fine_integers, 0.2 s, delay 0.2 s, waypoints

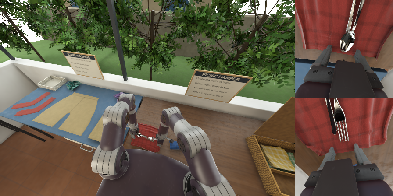R 345 -12 14, 0 0 -100, 100 -4 0, 62. L 358 234 13, 0 -1 -100, -100 3 0, 76. Base. Head 15 48. Camera 18 21 956, 64 17 -74, 26 -97 0
34469,-1181,1369,22639,21766,77,6195,35750,23377,1328,21818,-22495,106,7579,0,0,0,2618,8389

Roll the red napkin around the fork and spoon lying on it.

34418,520,2263,22546,21745,290,6195,35785,23429,1137,21844,-22492,97,7587,70,-1,-1,2615,8389
